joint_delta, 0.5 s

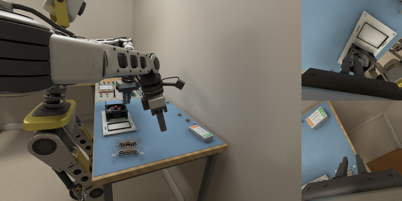R joints 106 85 -113 129 -108 75 60, 373 -352 153, 28 -7 -96, -24 -97 0, 25. L joints 97 3 -107 106 -84 80 26, 306 -23 120, -4 15 -99, -96 -27 0, 11. Torso joints 430. Base. Camera 190 -723 399, 32 88 -36, 94 -33 5

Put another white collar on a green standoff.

L472489474489469479507489 B500500500
